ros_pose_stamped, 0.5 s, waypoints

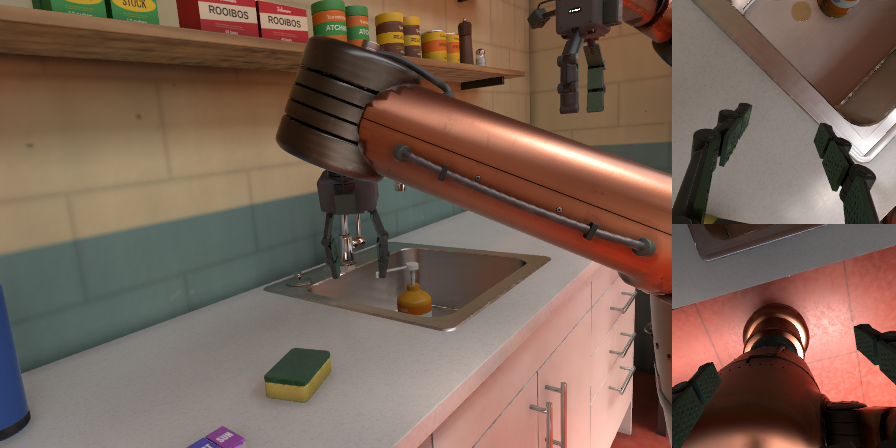R 363 -164 1260, 0 0 -100, 0 -100 0, 138. L 683 57 1020, 14 -23 -96, -87 -49 -1, 74. Camera 140 706 1252, 66 -73 -18, -75 -66 -8
right_pose: {position: {x: 0.3629, y: -0.1644, z: 1.2602}, orientation: {x: -1.000, y: 0.000, z: 0.000, w: 0.001}}
right_gripper: {position: 0.1380}
left_pose: {position: {x: 0.6826, y: 0.0567, z: 1.0195}, orientation: {x: 0.856, y: -0.499, z: 0.119, w: 0.066}}
left_gripper: {position: 0.0739}

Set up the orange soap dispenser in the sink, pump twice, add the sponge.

right_pose: {position: {x: 0.3630, y: -0.1645, z: 1.2602}, orientation: {x: -1.000, y: 0.000, z: 0.000, w: 0.000}}
left_pose: {position: {x: 0.6428, y: 0.1982, z: 1.0301}, orientation: {x: 0.836, y: -0.547, z: 0.040, w: 0.030}}
left_gripper: {position: 0.0979}
